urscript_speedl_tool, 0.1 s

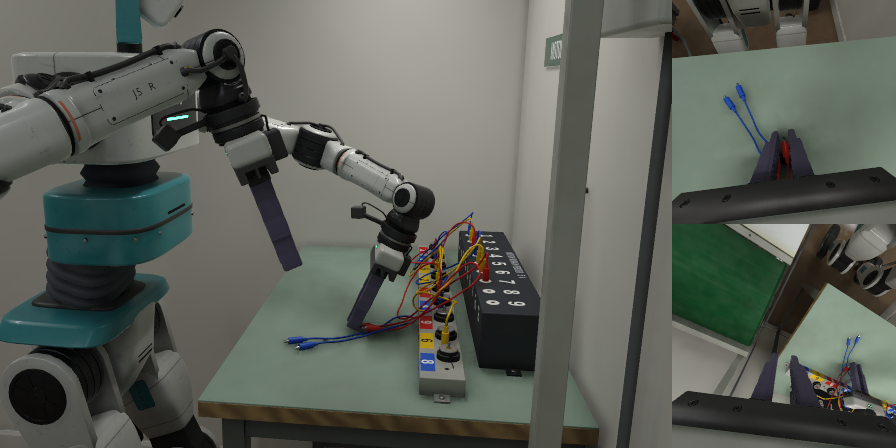R -60 222 778, 33 94 8, -22 0 97, 22. L 39 453 1140, -41 91 2, 5 0 100, 17. Base. Camera 1251, 0 22 97, 100 -1 0

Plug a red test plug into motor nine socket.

speedl(in_tool([0.000, 0.000, 0.000, 0.00, 0.00, 0.00]), a=5) # right
rq_move(211) # right
speedl(in_tool([-0.034, -0.002, -0.017, 0.02, 0.01, 0.01]), a=5) # left
rq_move(221) # left
set_base([0.000, 0.000, 0.00])
